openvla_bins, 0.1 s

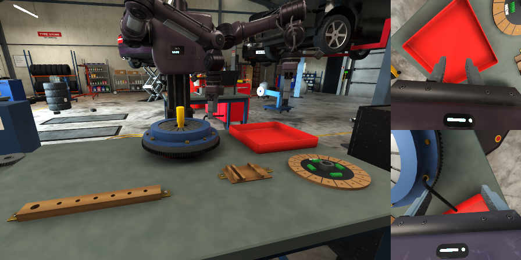R 77 -76 822, 1 95 32, 27 -31 91, 96. L 354 -136 733, 1 95 30, -45 27 -85, 37. Base. Camera 1135, -1 -96 -29

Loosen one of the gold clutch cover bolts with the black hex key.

117 127 131 128 134 129 223 128 128 128 128 128 128 85 128 128 128
